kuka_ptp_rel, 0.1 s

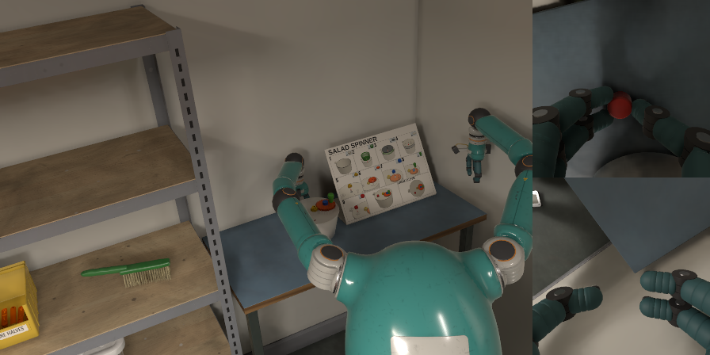R joints 141 63 -98 56 112 -98 25, 641 -292 171, 0 0 -100, 100 -6 0, 28, tips 0 -23 130, 12 23 131, -12 22 130. L joints 122 57 -94 39 -73 87 -68, 690 355 18, 0 0 -100, 25 -97 0, 14, tips 0 17 146, 12 -15 147, -12 -14 148. Torso joints 320. Base. Camera -1072 187 1170, 87 14 -48, 10 -99 -11

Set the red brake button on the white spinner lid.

R: GRIP(28.6)
L: GRIP(0.2)
L: SET_thumb({thumb_x 0.0, thumb_y -2.5, thumb_z -0.8})
L: SET_index({index_x 0.0, index_y 2.2, index_z -0.3})
L: SET_middle({middle_x 0.0, middle_y 1.6, middle_z -0.5})
